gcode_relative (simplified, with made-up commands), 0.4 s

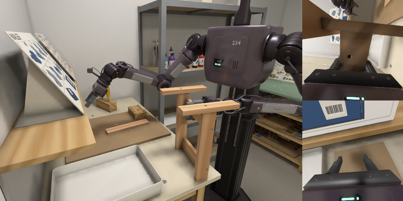R 661 -443 246, 63 -22 -75, -34 -94 0, 66. L 362 -18 260, 91 -40 0, 0 -1 -100, 59. Base. Camera 913 421 574, -57 -74 -36, -79 62 -1

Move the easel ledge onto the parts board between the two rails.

T1 G91 G1 X-0.3 Y0.0 Z0.2
T2 G91 G1 X14.2 Y-25.5 Z0.0 A0.0 B0.0 C0.0 S49.4
M100 (base) -14.4 24.9 -0.1
